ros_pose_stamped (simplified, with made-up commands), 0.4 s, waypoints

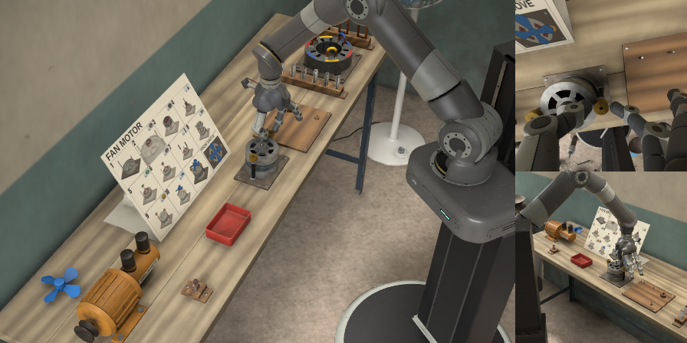R 312 -538 111, -1 0 -100, -91 -42 1, 28, tips 0 -26 176, 30 108 169, 0 24 178, -30 106 170. Base. Camera 1038 910 1442, -31 -66 -68, -90 43 -1
pose: {position: {x: 0.3122, y: -0.5382, z: 0.1114}, orientation: {x: 0.843, y: -0.537, z: -0.002, w: 0.003}}
gripper: {position: 0.0276}
thumb: {thumb_x: 0.0000, thumb_y: -0.0264, thumb_z: 0.1758}
index: {index_x: 0.0303, index_y: 0.1081, index_z: 0.1692}
middle: {middle_x: 0.0000, middle_y: 0.0245, middle_z: 0.1782}
ring: {ring_x: -0.0303, ring_y: 0.1063, ring_z: 0.1699}
base: {forward: 0.0000, left: 0.0000, turn_left: 0.000}

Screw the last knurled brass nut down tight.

pose: {position: {x: 0.3119, y: -0.5375, z: 0.1112}, orientation: {x: 0.992, y: -0.124, z: -0.002, w: 0.001}}
gripper: {position: 0.0285}
thumb: {thumb_x: 0.0000, thumb_y: -0.0267, thumb_z: 0.1757}
index: {index_x: 0.0303, index_y: 0.1235, index_z: 0.1581}
middle: {middle_x: 0.0000, middle_y: 0.0244, middle_z: 0.1782}
ring: {ring_x: -0.0303, ring_y: 0.1222, ring_z: 0.1587}
base: {forward: -0.0001, left: 0.0000, turn_left: 0.000}
